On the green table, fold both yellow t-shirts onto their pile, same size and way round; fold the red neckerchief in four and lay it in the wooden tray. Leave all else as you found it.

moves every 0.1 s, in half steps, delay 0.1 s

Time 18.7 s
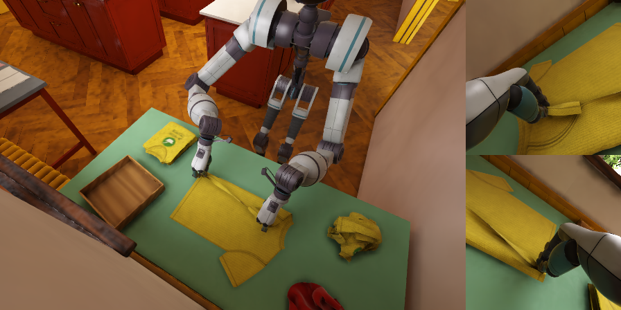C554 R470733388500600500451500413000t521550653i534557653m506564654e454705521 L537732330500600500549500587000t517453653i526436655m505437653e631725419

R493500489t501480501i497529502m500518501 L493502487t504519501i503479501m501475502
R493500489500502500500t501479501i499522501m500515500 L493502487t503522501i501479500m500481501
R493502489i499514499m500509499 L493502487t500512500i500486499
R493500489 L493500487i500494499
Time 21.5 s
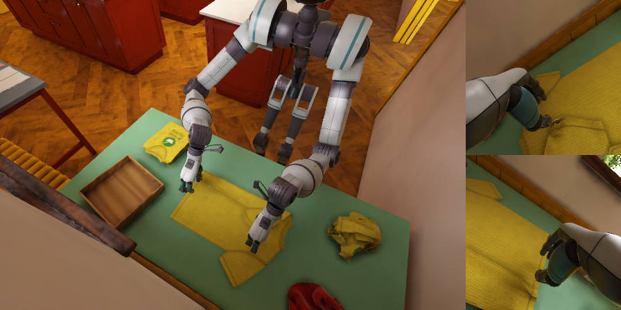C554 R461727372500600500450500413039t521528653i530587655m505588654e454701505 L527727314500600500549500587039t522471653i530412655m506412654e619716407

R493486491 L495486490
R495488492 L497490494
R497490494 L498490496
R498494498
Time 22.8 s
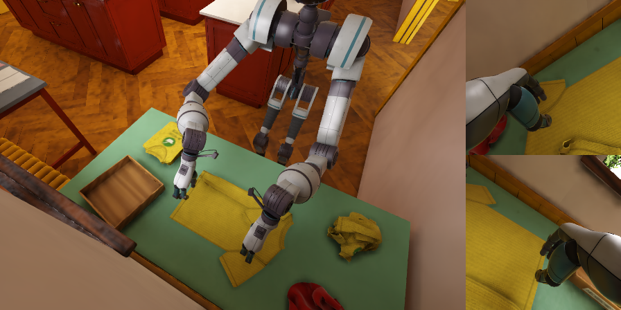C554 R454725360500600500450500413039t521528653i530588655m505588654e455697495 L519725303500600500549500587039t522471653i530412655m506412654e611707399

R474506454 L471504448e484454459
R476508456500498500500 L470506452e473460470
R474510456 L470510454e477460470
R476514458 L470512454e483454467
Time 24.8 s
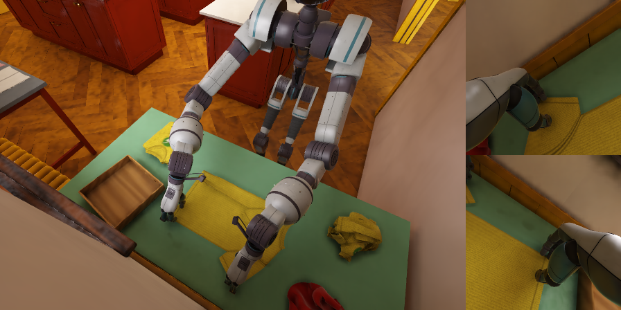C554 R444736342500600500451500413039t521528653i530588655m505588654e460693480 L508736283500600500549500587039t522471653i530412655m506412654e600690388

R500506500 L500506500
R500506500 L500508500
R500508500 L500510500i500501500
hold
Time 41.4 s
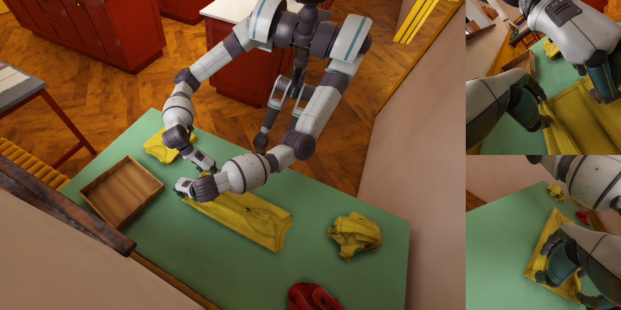C554 R473731389500600500587500451041t521527653i530589655m506589654e443689509 L456731360500600500587500451040t521472653i530412654m506411654e574685398

R500514500 L498514500e501492492
hold
hold
hold
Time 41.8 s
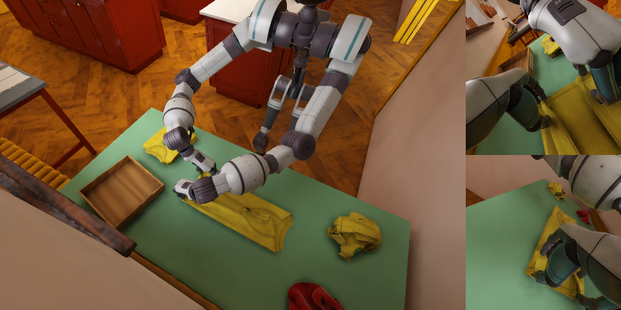C554 R473733389500600500587500451041t521527653i530589655m506589654e444689509 L456733360501600500587499451040t521472653i530412654m506411654e574684397

hold
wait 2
R500502500 L502502498
R500504500 L502504498
R500506500 L500506500
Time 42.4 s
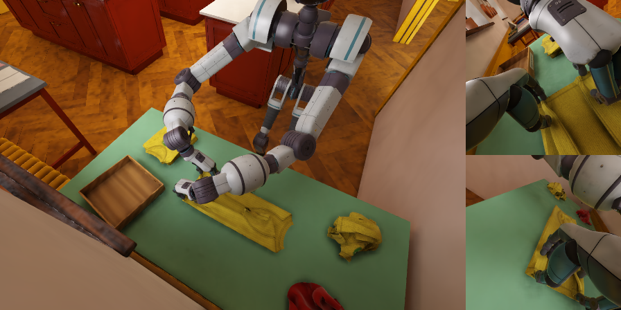C554 R473734389500600499587500451041t521527653i530588655m506589654e444689509 L456734359500600500587499451040t521472653i530412654m506411654e574684397

R500508500 L498508500
R500508500 L500508500
R500508500 L500508500
R500506500 L500508500
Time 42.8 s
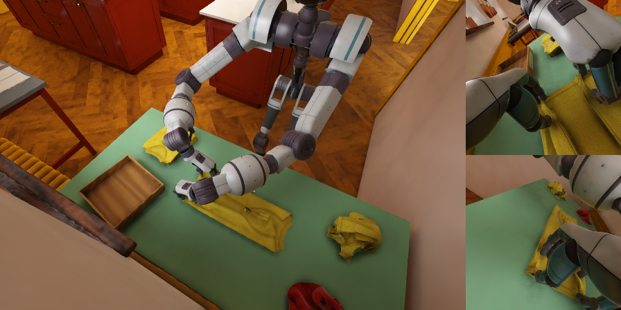C554 R473735389500600499587500451041t521527653i530588655m506589654e444690509 L456735360500600500587500451040t521472653i530412654m506411654e574684397

R500508500 L500508500
R500508500 L500508500
Lt500501500
R500504500i500501500 Lm500499500
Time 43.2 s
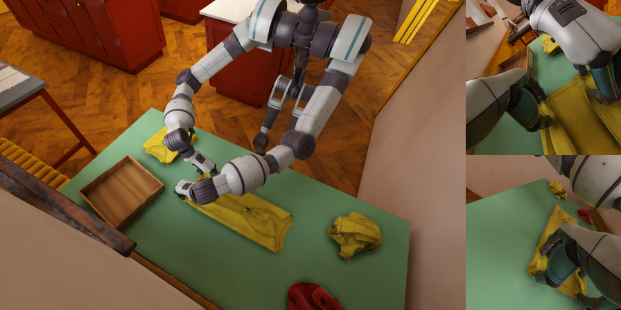C554 R473736389500600499587500451041t521527653i530589655m506589654e444690509 L456735360500600499587499451041t521473653i530412654m506412654e574684397

R500506500 Lt501501500
Li500499501m500499501
Rt500500501m501500501
Ri501501500
Lt501501501
Rt500501500m500501501 Li500499500
Rt500503500i500499500m500498500 Lt500499501i500503500m500501500
R502506498t500507500i500496500m499495500 L502508498t500496500i500507500m500505500
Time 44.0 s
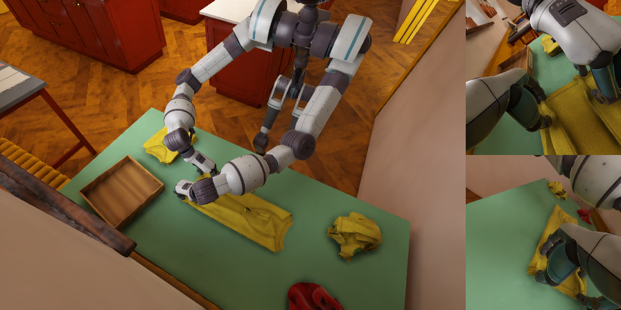C554 R473736389500600499587500451041t521527654i530589654m506588655e444690509 L456735360500600499587500451040t521473654i530412655m506412655e574684397

R506506495m500494500 L506508497t500494500m500505500
R506506495t500506500i500496500m500495500 L508508495t500494500i500507500m500505500
R506506495t500506499i500496500m500495500 L508508495t500494500i500507500m500505500
R506506495t500506499i500496500m500495500 L506508495t501494500i500507500m500505500
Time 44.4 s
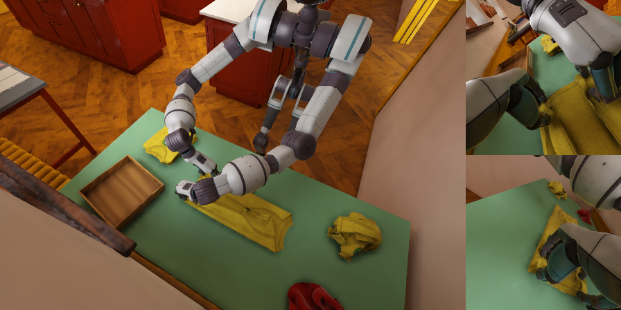C554 R475736389500600499587500451028t521534654i530583654m506582655e445691509 L457735359500600499587499451028t521467654i530420655m506418655e575684397

R506506495t500505500i500496501m500495500 L506508495t501494499i500508499m500505500
R506506495t500504500i500496500m500495500 L506508495t501494499i500508499m500505500
R506506495t500504500i500496500m500495500 L508508495t500494499i500507499m500505500
R506506495t500505500i500495500m500495500 L508508495t500495500i500506500m500505500
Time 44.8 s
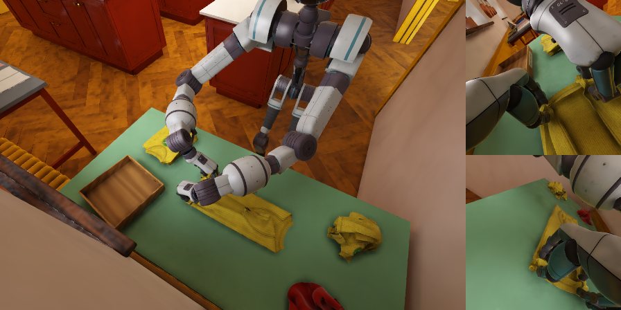C554 R476736388500600499587500451017t521539653i530577654m506576654e445691508 L458735359500600499587499451016t521463653i530428655m506424655e576685396

R506506495t500505500m500495500 L508508495t500495500i500506500m500505500
R506506495t500505500i500496500m500495500 L506510495t500495500i500506500m500505500
R506506495t500506499i500495500m500495500 L506510495t500494500i500503499m500505500
R508508495t500507499m500495500 L508510495t501494500m500505500
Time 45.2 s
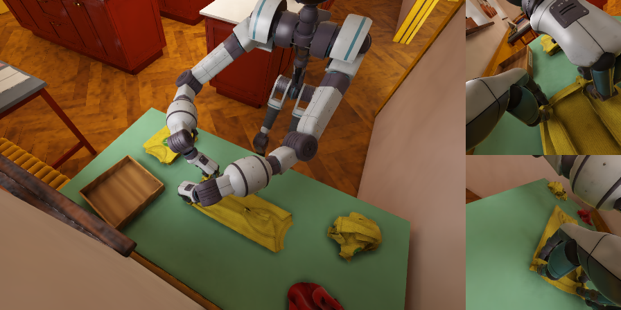C554 R477736387500600499587500451009t521542654i530572654m506571655e446691507 L459735358500600499587500451009t521459654i530430656m506430655e576685396

R508508495t501507499i500496500m500495500 L508510495t501493500m500506500
Rt501502499i500495500m500495500 L506510495t501498499m500506499
R502506498i500495500m500495500 Lm500507499
Ri500494500m500494500 Lt501493498i500506498m500503498
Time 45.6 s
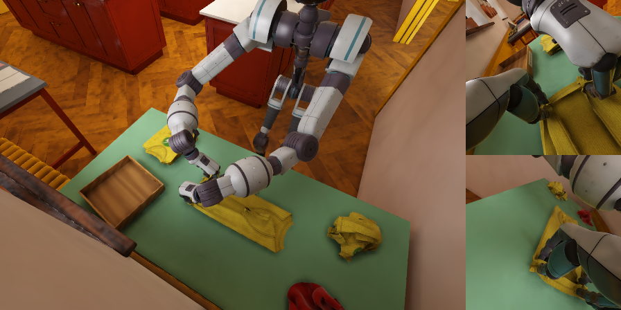C554 R478736387499600499587500451005t521541654i530567655m506566655e446691506 L460735358500600500587500451006t521458654i530429656m506434655e577685396

R498508498i500494499m500494499 Lt501486497i499510497m500504498
Rt501506499i500497499m500498499 L502508498t502479494i499514495m500505496
R498508500502500500500t501514497i500493497m500496498 Lt502478493i499515494
Rt502521494i499489495m501494496 Lm501506497
Rt502522493i499487495
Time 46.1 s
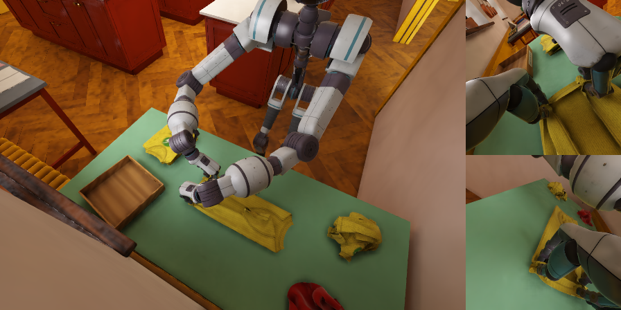C554 R479736387500600500587500451002t521542654i530565655m505564655e446691506 L460735357500600500587500451001t521455654i530430655m505435654e577685396

Rm501493497
hold
R498506498
R500502498 L502504498
R502492498t503521493 L504494498
R506476495 L508480495
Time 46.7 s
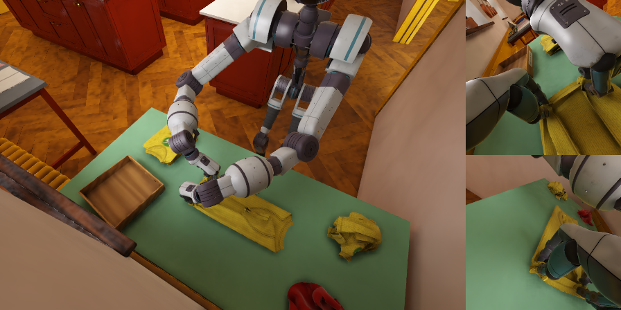C554 R479735386500600500587500451000t521543654i530564655m506563655e446691506 L460735357500600500587499451001t521454654i530431655m506435655e578686395

R509458491m500494497 L513464493
R515448489 L517454490502500502500
R519448488 L521454488
R521452490 L521456488
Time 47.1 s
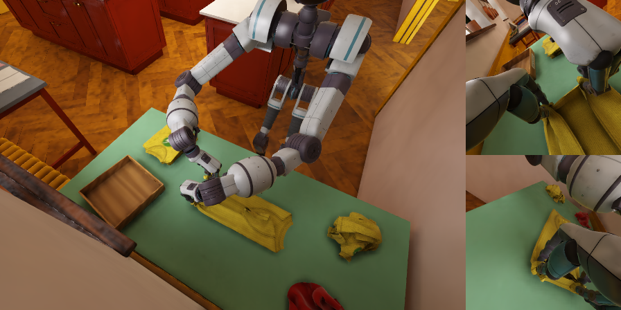C554 R481726384499600500587500451000t521544653i530564655m506562654e445689503 L463726355499600500587501451001t521454654i530431655m506435655e581685393

R523456488502500498500 L523456488
R525456486 L525456486
R527458486 L529458483
R531458483 L531460483
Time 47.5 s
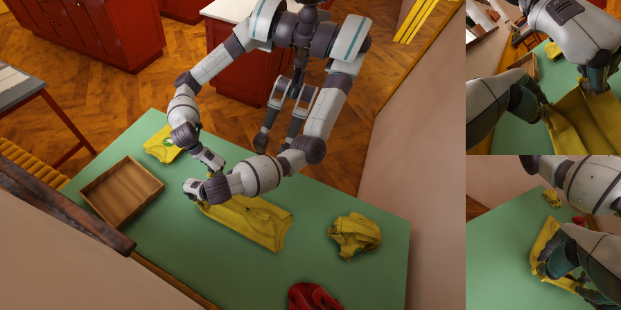C554 R486717382500600500587500451000t521544653i530564655m506562654e445687498 L468718353499600500587501451001t521454654i530431655m506435655e585683390

R534458481 L532460481
R533466483 L530464481
R525474486 L525472486
R515484491 L517484492
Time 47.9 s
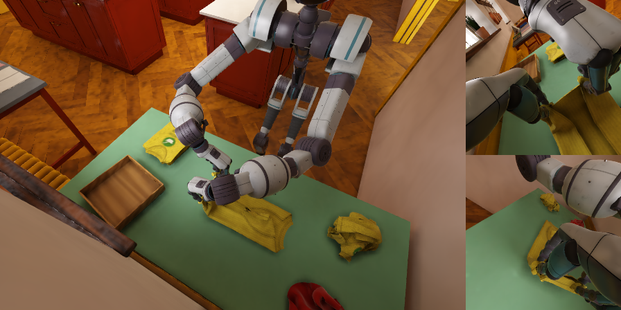C554 R492710378500600501587500451000t521544653i530564655m506562654e446685493 L474710349499600500587501451001t521454654i530431655m506435655e589682387

hold
R502500500
hold
hold
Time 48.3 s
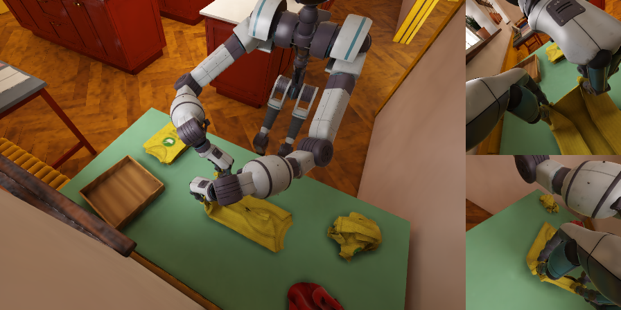C554 R493709378500600500587500451000t521544653i530564655m506562654e447685492 L475709349500600501587501451001t521454654i530431655m506435655e589682387

hold
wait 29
R500498500 L502498498
R510492495 L509492493
R519482488 L519482488
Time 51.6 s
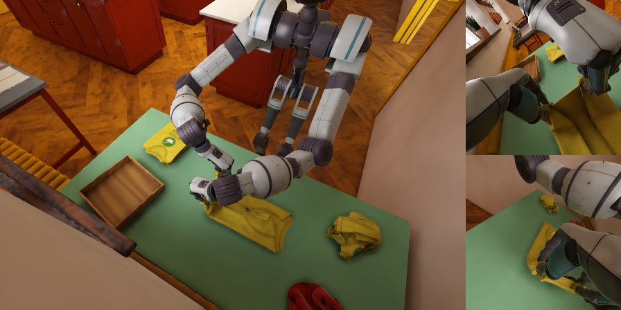C554 R493709378500600501587500451000t521544653i530564655m506562654e447685491 L476709349500600501587501451001t521454654i530431655m506435655e590681386

R534472481498500500500 L532470481
R546466476 L544464474
R554468473 L552468469500500498500
R554476471e516488456 L554474471
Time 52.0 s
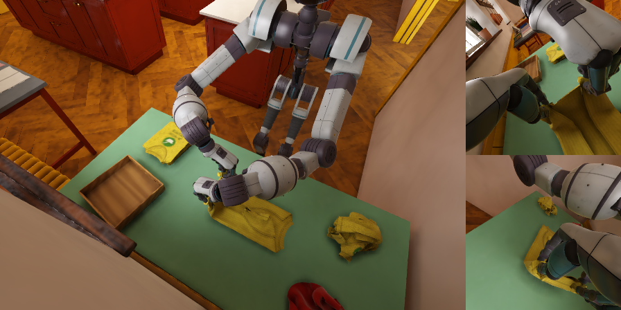C554 R500703374500600500587499451000t521544653i530564655m506562654e449683485 L482703345500600500587501451001t521454654i530431655m506435655e595680383

R554484469 L554482469
R553486467 L556486469
R559490467 L557492467500500500500
R559492467 L559492467
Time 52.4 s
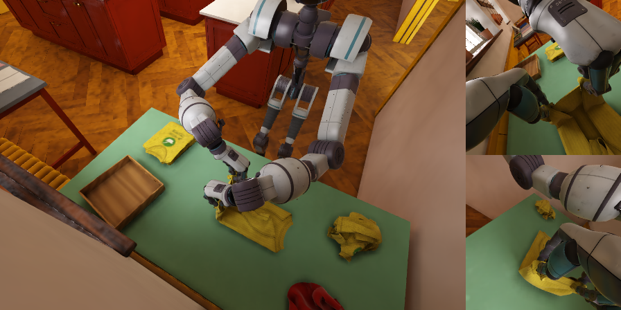C554 R511700368500600500587500451000t521544653i530564655m506562654e454682476 L493700339500600500587500451001t521454654i530431655m506435655e602680381

R559496467 L559496467
R557500467 L557498467
R558504469 L557506467
R558512469 L555512467e541498490
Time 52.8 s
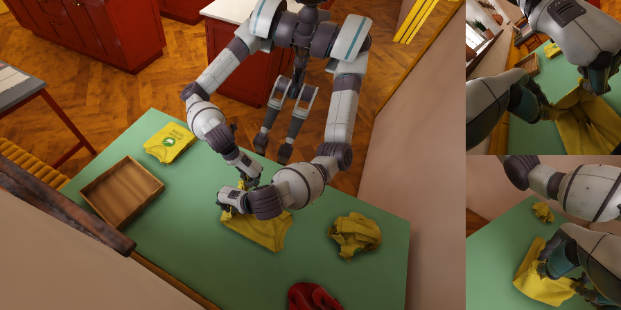C554 R523699361500600500587500451000t521544653i530564655m506562654e460682467 L505699332500600500587500451001t521454654i530431655m506435655e610680379

R558518469 L558520469
R555522467 L556522469
R554526469 L556528469
R552530471 L552528469
